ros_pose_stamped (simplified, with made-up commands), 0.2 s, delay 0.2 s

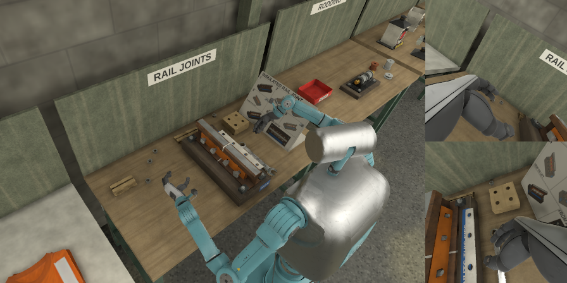R 562 -216 153, -20 83 -51, 67 -26 -69, 30, tips 15 24 125, 24 69 125, 7 69 125. L 554 315 174, 58 -77 -26, -80 -60 0, 70, tips 16 -4 124, 23 -90 126, 6 -88 126. Base. Camera -119 795 1329, 48 -48 -74, -64 -77 8
right_pose: {position: {x: 0.5616, y: -0.2161, z: 0.1529}, orientation: {x: -0.789, y: -0.368, z: -0.096, w: 0.483}}
right_gripper: {position: 0.0300}
right_thumb: {thumb_x: 0.0153, thumb_y: 0.0242, thumb_z: 0.1246}
right_index: {index_x: 0.0240, index_y: 0.0691, index_z: 0.1251}
right_middle: {middle_x: 0.0067, middle_y: 0.0693, middle_z: 0.1250}
left_pose: {position: {x: 0.5540, y: 0.3151, z: 0.1739}, orientation: {x: 0.709, y: -0.354, z: 0.545, w: 0.271}}
left_gripper: {position: 0.0704}
left_thumb: {thumb_x: 0.0156, thumb_y: -0.0038, thumb_z: 0.1245}
left_index: {index_x: 0.0233, index_y: -0.0900, index_z: 0.1257}
left_middle: {middle_x: 0.0061, middle_y: -0.0884, middle_z: 0.1258}
base: {forward: 0.0000, left: 0.0000, turn_left: 0.000}

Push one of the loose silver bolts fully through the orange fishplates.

right_pose: {position: {x: 0.5635, y: -0.1986, z: 0.1279}, orientation: {x: -0.780, y: -0.211, z: -0.058, w: 0.586}}
right_gripper: {position: 0.0299}
right_thumb: {thumb_x: 0.0155, thumb_y: 0.0250, thumb_z: 0.1241}
right_index: {index_x: 0.0240, index_y: 0.0692, index_z: 0.1251}
right_middle: {middle_x: 0.0067, middle_y: 0.0691, middle_z: 0.1252}
left_pose: {position: {x: 0.5836, y: 0.2213, z: 0.1404}, orientation: {x: 0.642, y: -0.469, z: 0.513, w: 0.323}}
left_gripper: {position: 0.0436}
left_thumb: {thumb_x: 0.0146, thumb_y: -0.0172, thumb_z: 0.1245}
left_index: {index_x: 0.0233, index_y: -0.0761, index_z: 0.1257}
left_middle: {middle_x: 0.0061, middle_y: -0.0761, middle_z: 0.1258}
base: {forward: 0.0000, left: -0.0002, turn_left: 0.000}
